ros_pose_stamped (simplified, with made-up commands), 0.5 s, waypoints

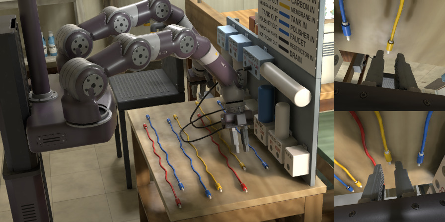R 542 -80 61, -1 -41 -91, 100 1 -1, 22. L 542 431 63, 1 41 -91, -100 1 -1, 22. Base. Camera 7 -1563 903, 18 90 -40, 97 -22 -6
right_pose: {position: {x: 0.5419, y: -0.0800, z: 0.0611}, orientation: {x: 0.688, y: 0.694, z: -0.153, w: 0.146}}
right_gripper: {position: 0.0222}
left_pose: {position: {x: 0.5422, y: 0.4314, z: 0.0628}, orientation: {x: -0.689, y: 0.694, z: 0.145, w: 0.149}}
left_gripper: {position: 0.0223}
base: {forward: 0.0000, left: 0.0000, turn_left: 0.000}

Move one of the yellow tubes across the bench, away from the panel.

right_pose: {position: {x: 0.5408, y: -0.0872, z: 0.0158}, orientation: {x: 0.692, y: 0.691, z: -0.150, w: 0.145}}
left_pose: {position: {x: 0.5426, y: 0.4405, z: 0.0162}, orientation: {x: -0.689, y: 0.694, z: 0.145, w: 0.150}}
